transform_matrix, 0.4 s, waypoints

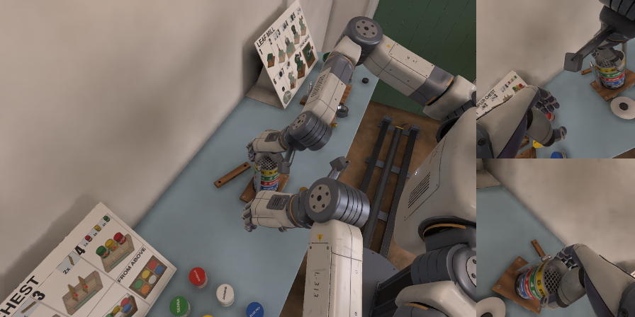R 502 50 1003, 0 -12 -99, 100 0 0, 76, tips 15 -1 125, 21 89 126, 4 91 125, -13 86 122, -27 85 110. L 397 249 1083, 0 1 -100, -100 0 0, 40, tips 15 -19 124, 21 -74 125, 4 -74 125, -12 -75 122, -27 -77 109. Base. Camera 311 505 1657, 33 -52 -79, -87 -50 -3
right matrix: -0.004 1.000 0.004 0.502 0.993 0.005 -0.119 0.050 -0.119 0.003 -0.993 1.003; gripper: 0.076; thumb: 0.015 -0.001 0.125; index: 0.021 0.089 0.126; middle: 0.004 0.091 0.125; ring: -0.013 0.086 0.122; little: -0.027 0.085 0.110
left matrix: 0.002 -1.000 0.000 0.397 -1.000 -0.002 0.008 0.249 -0.008 0.000 -1.000 1.083; gripper: 0.040; thumb: 0.015 -0.019 0.124; index: 0.021 -0.074 0.125; middle: 0.004 -0.074 0.125; ring: -0.012 -0.075 0.122; little: -0.027 -0.077 0.109
base: 0.000 0.000 0.000

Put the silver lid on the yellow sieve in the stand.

right matrix: -0.004 1.000 0.003 0.502 0.993 0.005 -0.119 0.050 -0.119 0.002 -0.993 1.003; gripper: 0.092; thumb: 0.015 -0.006 0.125; index: 0.021 0.100 0.126; middle: 0.004 0.101 0.125; ring: -0.013 0.100 0.122; little: -0.028 0.100 0.105
left matrix: 0.002 -1.000 0.000 0.397 -1.000 -0.002 0.007 0.249 -0.007 0.000 -1.000 1.083; middle: 0.004 -0.075 0.125
